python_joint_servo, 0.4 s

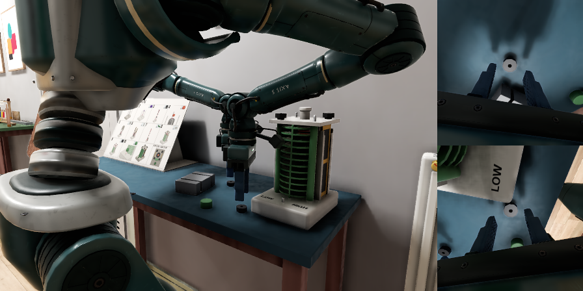R joints 80 30 -115 123 -114 70 -22, 299 -88 52, 0 0 -100, -86 -51 0, 46. L joints 76 25 -102 96 -105 74 24, 420 68 51, -1 0 -100, -78 -63 1, 46. Torso joints 397. Base. Camera -184 -521 285, 67 72 -18, 73 -68 0
right.servo_j([1.403, 0.526, -2.002, 2.140, -1.993, 1.228, -0.381])
right.gripper.move(0.046)
left.servo_j([1.319, 0.431, -1.779, 1.682, -1.837, 1.292, 0.417])
left.gripper.move(0.046)
torso.move(0.397)
base.move(0.000, 0.000, 0.000)

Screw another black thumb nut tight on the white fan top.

right.servo_j([1.344, 0.509, -2.033, 2.087, -2.058, 1.193, -0.382])
left.servo_j([1.320, 0.431, -1.778, 1.683, -1.837, 1.293, 0.416])
